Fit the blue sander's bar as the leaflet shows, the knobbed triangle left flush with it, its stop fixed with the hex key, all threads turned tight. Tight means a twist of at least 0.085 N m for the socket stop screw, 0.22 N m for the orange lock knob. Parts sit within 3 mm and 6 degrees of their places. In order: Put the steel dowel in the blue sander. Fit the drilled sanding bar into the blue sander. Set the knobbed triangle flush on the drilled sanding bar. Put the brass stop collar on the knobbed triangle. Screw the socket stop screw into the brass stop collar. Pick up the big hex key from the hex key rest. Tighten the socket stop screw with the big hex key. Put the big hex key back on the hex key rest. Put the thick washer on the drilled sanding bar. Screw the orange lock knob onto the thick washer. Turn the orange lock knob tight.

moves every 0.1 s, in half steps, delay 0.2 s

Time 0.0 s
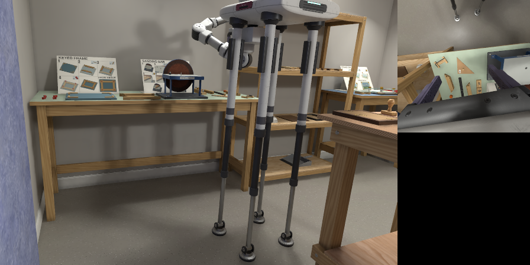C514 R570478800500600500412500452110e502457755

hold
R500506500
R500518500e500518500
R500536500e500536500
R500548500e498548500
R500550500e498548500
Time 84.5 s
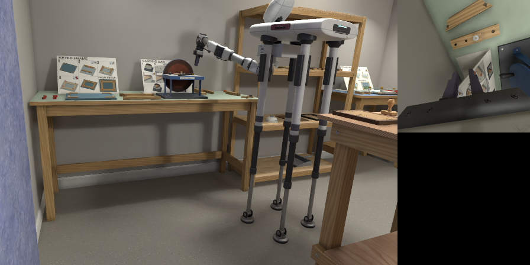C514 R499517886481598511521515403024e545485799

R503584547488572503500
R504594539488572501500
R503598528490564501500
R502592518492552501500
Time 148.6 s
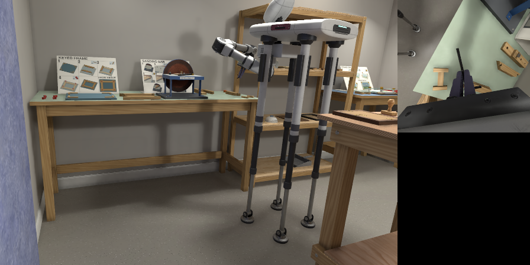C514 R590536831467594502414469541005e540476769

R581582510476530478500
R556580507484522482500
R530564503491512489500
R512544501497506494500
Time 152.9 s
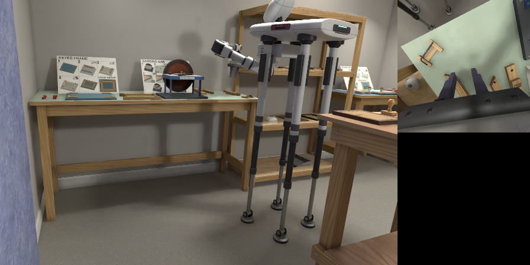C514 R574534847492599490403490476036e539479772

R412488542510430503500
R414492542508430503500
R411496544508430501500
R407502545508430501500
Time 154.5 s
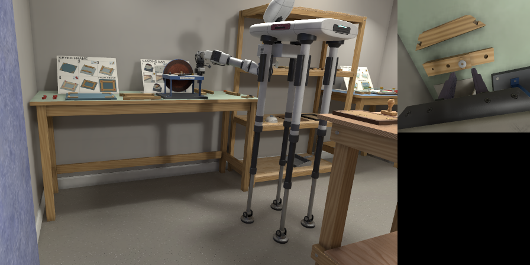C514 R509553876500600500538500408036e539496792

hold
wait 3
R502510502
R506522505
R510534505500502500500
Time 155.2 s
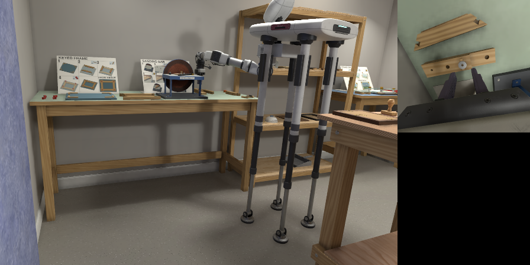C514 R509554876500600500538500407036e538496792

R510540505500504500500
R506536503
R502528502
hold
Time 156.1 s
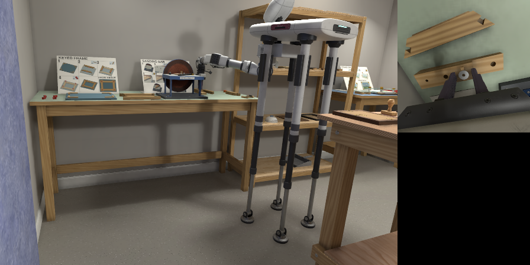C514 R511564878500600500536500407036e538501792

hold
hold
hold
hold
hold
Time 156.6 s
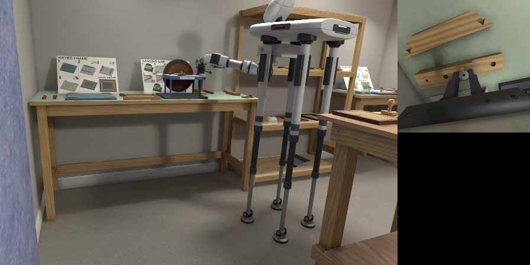C514 R511564878500600500536500407022e538501792

hold
R500482500
R500462498
R503438492
R504420480
R508406455
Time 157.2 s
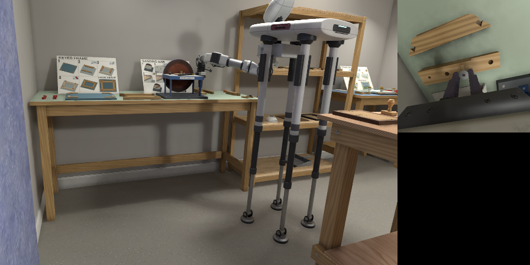C514 R511559877500600500536500407022e538499792

R513404427
R510418400e494440399
R505434386
R496446379
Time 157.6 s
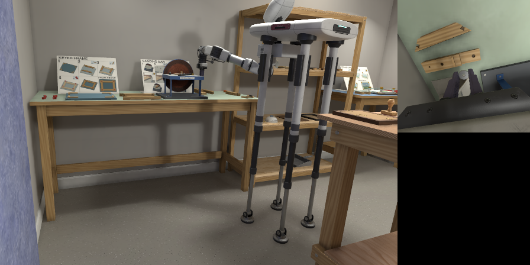C514 R513539866499600500536501407022e537489782

R488452376e499490385
R478456373498498498500e501504390
R468458374
R458458379
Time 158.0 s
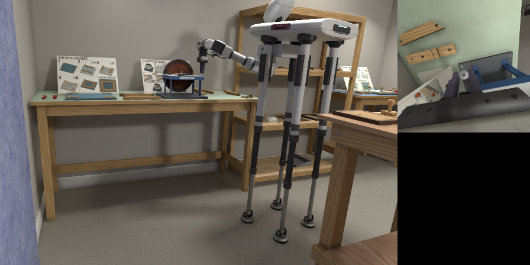C514 R512528840499600500536501407022e537481758

R449460382
R441462386
R432462391
R424462398
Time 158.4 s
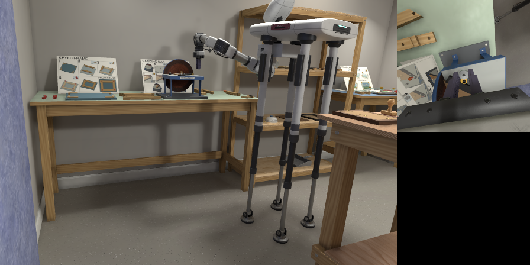C514 R503519815500600500537500407022e540480738

R417466403500498500500
R412478413e507494493
R413494423e501494506
R429518445
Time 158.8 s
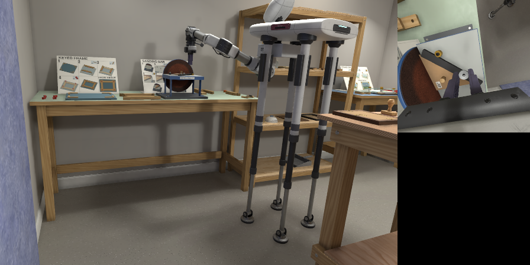C514 R487511793501600500538500407022e543480729

R449538465
R472546483
R488540495
R496526500
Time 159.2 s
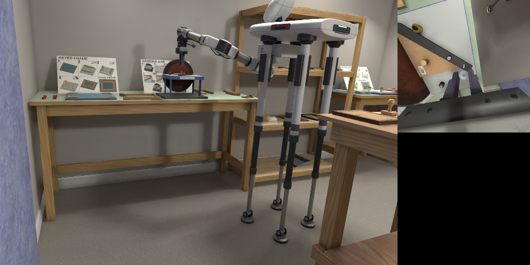C514 R474516782501600500538500407022e542481730

hold
hold
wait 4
R504508502
R506516503
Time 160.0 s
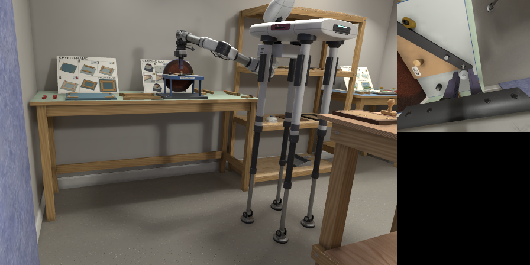C514 R473520782500600500538500407022e542484729

R506520503
R506520503
R504516500
R500514500
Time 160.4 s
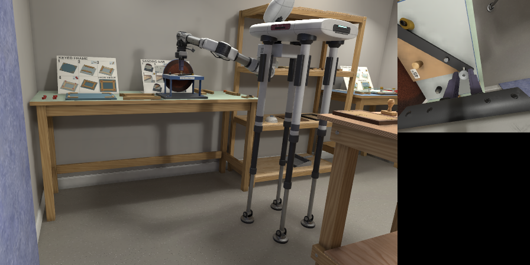C514 R474523782500600500538500407022e542485728

R498512500
R500514502
R500516500
R500516500
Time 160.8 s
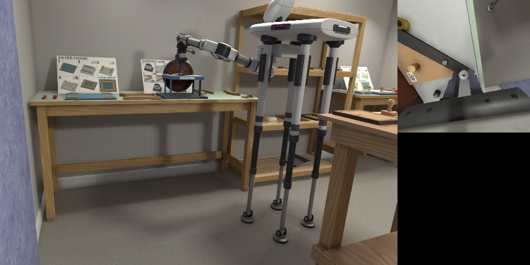C514 R474526782500600500538500407022e542487727

R500510500
hold
hold
R500500500500500500512
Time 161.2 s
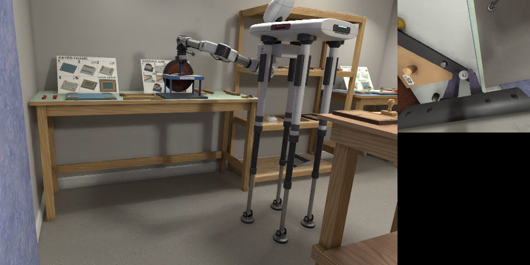C514 R474529783500600500538500407022e541488726

hold
hold
hold
hold
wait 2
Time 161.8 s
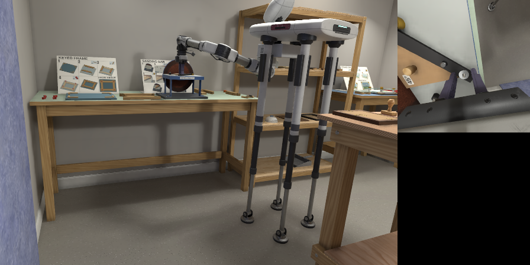C514 R474529783500600500538500407034e541488726

hold
R500484500
R502468502500500500514
R511452515500498500500
R523446530500496500500
R541450556500494500500
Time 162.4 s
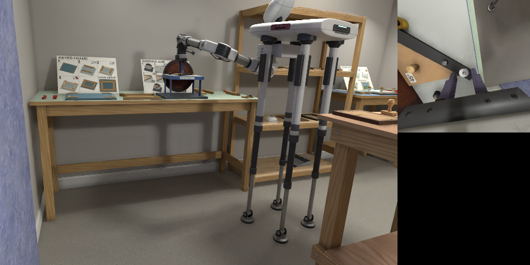C514 R474526783500600500538500407034e542486727

R557460578500490500500
R567470595500488500500
R573480600500486500500
R574490604500486500500
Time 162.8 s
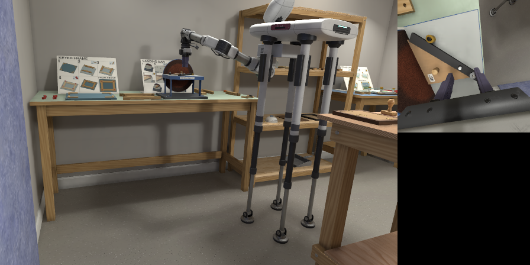C514 R482516794500600500542500409048e542481732

R574496604500486500500
R576500604500484498500e499480556
R576504604500482498500
R574506604500482500500e489504567
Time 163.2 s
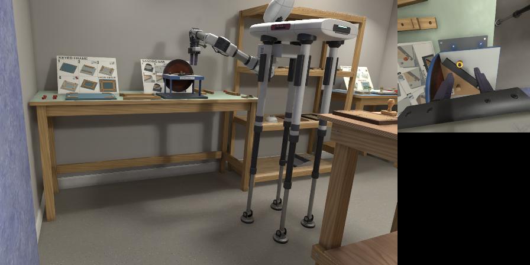C514 R497513816499600500551500414048e541476741

R574510604502482500500e485516571
R574514604502480498500
R574514604500480500500
R574516604500482500500
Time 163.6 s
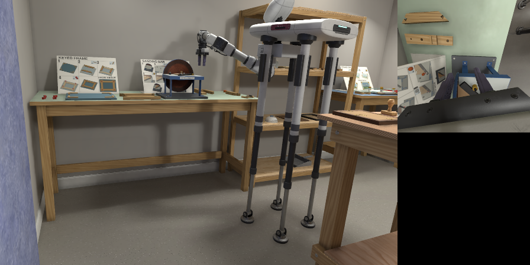C514 R513514838500600499562500422048e540476755

R574520604502482500500
R574524602502480500500
R574526602500480500500
R572528602500482500500
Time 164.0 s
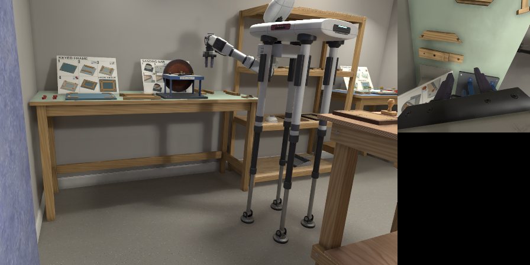C514 R528518861500600500573500432048e541476774

R572532602502482500500
R571538599502482500500
R571542597502484500500
R569548597500484500500
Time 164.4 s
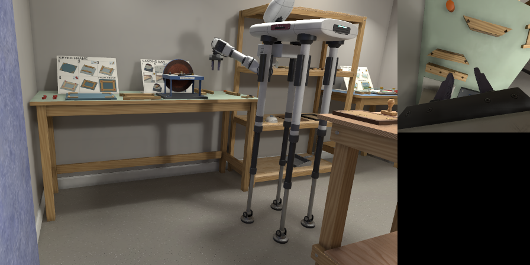C514 R544524883500600499582500443048e546478794

R567554595500486500500
R564566589502486500500
R558576580502488500500
R544582561502490500500
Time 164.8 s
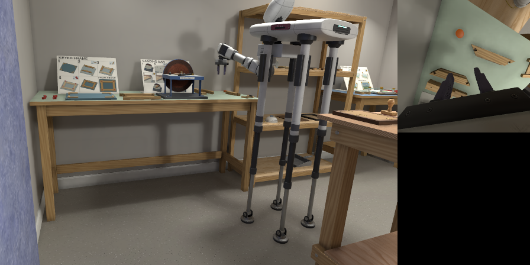C514 R558534903500600499588499453048e556485815

R528582541502492500500
R512568521
R503546508
R500522502
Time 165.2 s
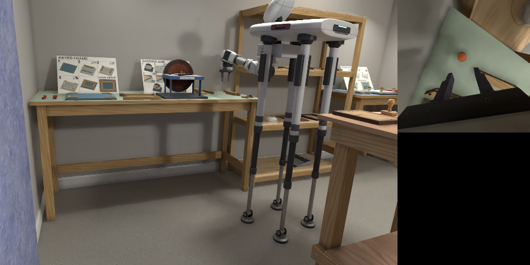C514 R568551917500600500592500460048e565495827

R500508500500500500500
hold
hold
hold
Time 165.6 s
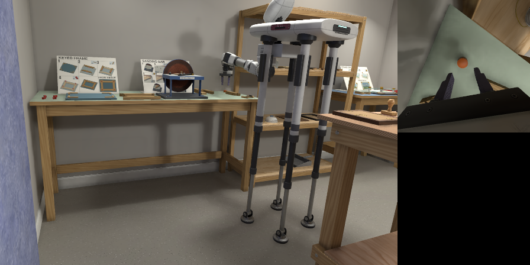C514 R569557918500600500592500461048e565498828

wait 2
R502516504
R503534508
R503552512
R503558512
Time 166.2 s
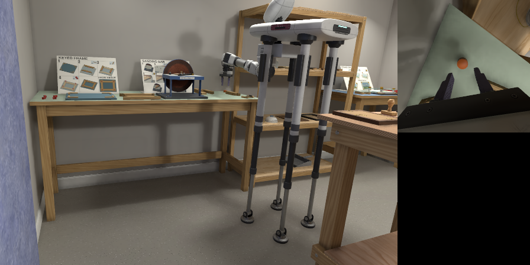C514 R569559919500600500592500461048e565499829

R501552506
R502538502
R500520500
R500508500
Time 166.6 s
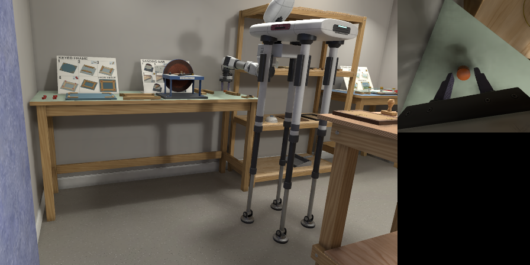C514 R569570921500600500592500461048e566505831

hold
hold
R500498500500500500460
R500498500500500500460
R500500500500500500460
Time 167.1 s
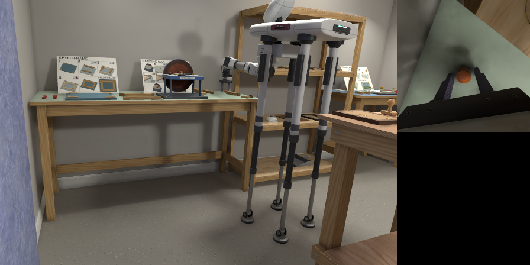C514 R569572921500600500592500461048e566506831

R500500500
R500500500500500500461
hold
hold
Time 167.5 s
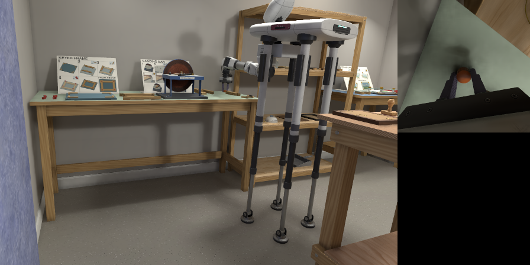C514 R569572920500600500592500461031e566506831

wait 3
R500484500
R498466498
R495446491500494500500
R488436481500488500500
R470426459500478500500
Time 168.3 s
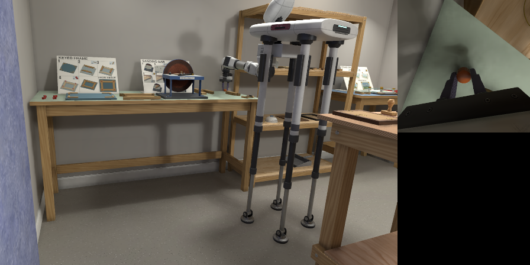C514 R569568920500600500592500461031e566504831

R454422435500468500500
R442424418498460500500
R435430409498454498500e446438412
R433438405498450498500e447450406
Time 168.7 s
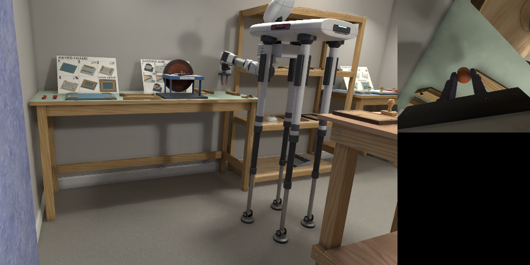C514 R564553912500600501597500475031e559494822

R431444401498446500500e447470402
R429448401498442500500e451484403
R428450398498438500500e457490403
R428452398500436498500
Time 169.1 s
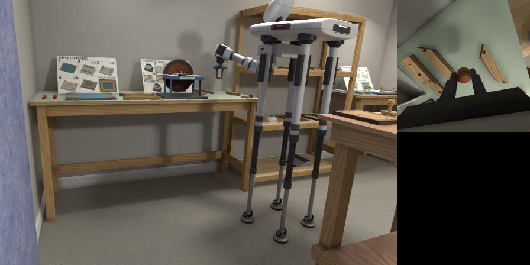C514 R550540892500600500599500511031e547484802

R428454398500434498500e473486403
R426456396498434500500e479492408
R426460396498432500500e487488408
R426462396498432500500
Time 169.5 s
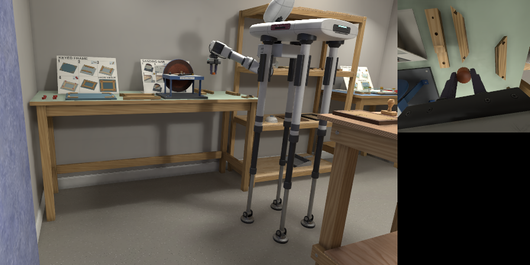C514 R535529870500600501584499555031e540481781

R428462396498432500500
R428464396498432500500e500496420
R426466396500434500500e500506422
R424472394500436498500
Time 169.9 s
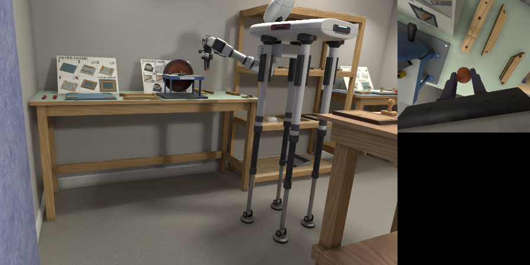C514 R520521848500600500547500588031e539477762

R424472394500438500500
R426474394498440500500
R426478394498442500500
R424484394500446500500
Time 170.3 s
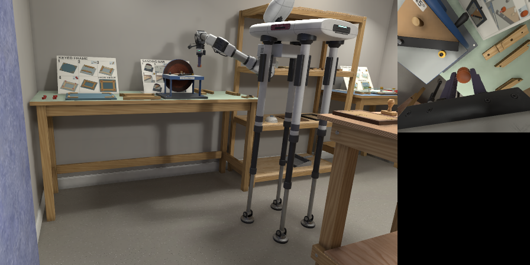C514 R504514825500600501501499600031e540476746

R424488394500452500500e506512456
R428498396498458500500e498528464
R433510405498462500500e499524470
R447526424498470502500e501520474
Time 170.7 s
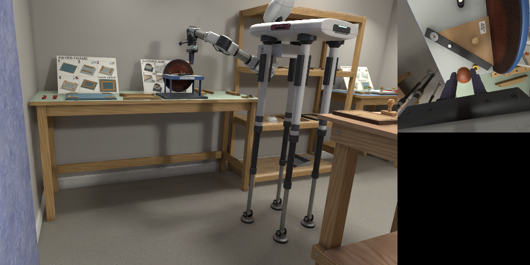C514 R489510802500600501462499592031e543476735

R463538448500478502500e500520476
R481542472
R491536489500496500500
R498520498
